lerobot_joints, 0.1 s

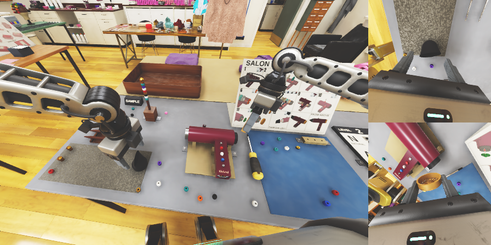R joints 73 67 -71 106 -77 96 -5, 377 -278 131, -20 23 -95, 68 -67 -31, 56. L joints 114 35 -126 124 -85 62 147, 343 130 85, 0 0 -100, 91 -42 0, 78. Torso joints 385. Base. Head -8 47. Camera 119 -11 456, 68 -9 -73, -13 -99 0
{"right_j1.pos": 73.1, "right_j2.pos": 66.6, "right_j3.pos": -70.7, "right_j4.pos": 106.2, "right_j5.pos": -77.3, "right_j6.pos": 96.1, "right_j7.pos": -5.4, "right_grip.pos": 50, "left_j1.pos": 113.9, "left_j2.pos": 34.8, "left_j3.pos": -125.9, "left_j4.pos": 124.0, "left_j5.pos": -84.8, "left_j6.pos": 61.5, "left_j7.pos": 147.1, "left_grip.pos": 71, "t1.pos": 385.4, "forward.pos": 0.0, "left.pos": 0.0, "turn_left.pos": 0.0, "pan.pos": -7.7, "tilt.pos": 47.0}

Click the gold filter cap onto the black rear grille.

{"right_j1.pos": 71.5, "right_j2.pos": 70.8, "right_j3.pos": -71.0, "right_j4.pos": 109.8, "right_j5.pos": -85.0, "right_j6.pos": 94.0, "right_j7.pos": -20.1, "right_grip.pos": 38, "left_j1.pos": 113.9, "left_j2.pos": 34.8, "left_j3.pos": -125.9, "left_j4.pos": 124.0, "left_j5.pos": -84.8, "left_j6.pos": 61.5, "left_j7.pos": 147.1, "left_grip.pos": 71, "t1.pos": 385.4, "forward.pos": 0.0, "left.pos": 0.0, "turn_left.pos": 0.0, "pan.pos": -7.8, "tilt.pos": 47.0}
